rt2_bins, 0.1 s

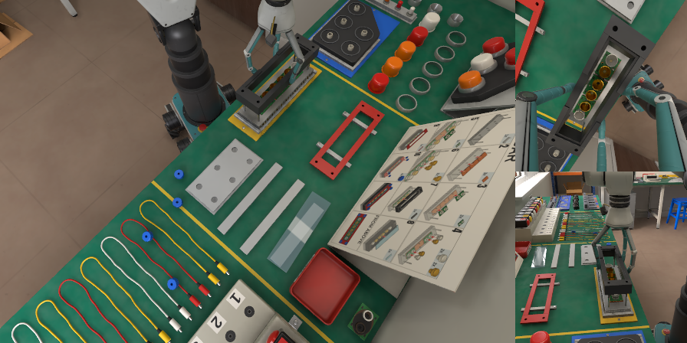R 317 155 884, 0 0 -100, -94 -35 0, 88, tips 0 -61 199, 38 24 199, -38 24 199. Base. Camera 757 -139 1483, -31 17 -93, 50 87 -1

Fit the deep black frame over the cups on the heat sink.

0 128 128 127 128 128 128 149 128 128 128 128 128 128 128 128 128 128 128 128
